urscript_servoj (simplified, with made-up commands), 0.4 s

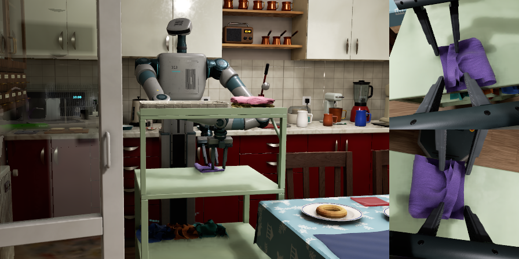R joints 62 -4 -89 62 -107 84 -114, 554 117 823, -18 0 -98, -1 100 0, 50. L joints 42 31 -103 126 -6 -95 100, 452 104 826, 67 0 -75, 0 -100 0, 50. Torso joints 839. Base. Camera 2793 -467 1301, -97 20 -12, 20 98 1
right: servoj([1.0796, -0.0693, -1.5502, 1.0739, -1.8635, 1.4588, -1.9919])
right: rq_move(156)
left: servoj([0.7344, 0.5488, -1.7898, 2.1938, -0.1108, -1.6556, 1.7519])
left: rq_move(156)
set_torso([0.839])
set_base([0.000, 0.000, 0.0000])

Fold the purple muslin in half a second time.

right: servoj([1.0801, -0.1227, -1.5510, 1.0077, -1.8629, 1.4527, -2.0044])
right: rq_move(155)
left: servoj([0.7408, 0.6137, -1.8015, 2.2187, -0.1216, -1.6163, 1.7579])
set_base([0.000, 0.000, 0.0003])
